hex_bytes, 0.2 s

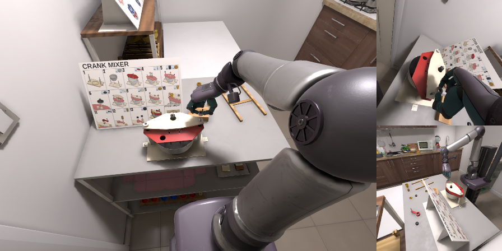R 49 458 419, 0 100 0, -99 0 16, 6, tips 18 32 106, 18 61 108, 6 45 63, -10 43 56, -22 42 51. Base. Camera 633, 0 78 62, 100 0 0

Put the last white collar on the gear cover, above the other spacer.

7FF7FF835800800800FFF800800800800800800800800800800800800800800800800800800
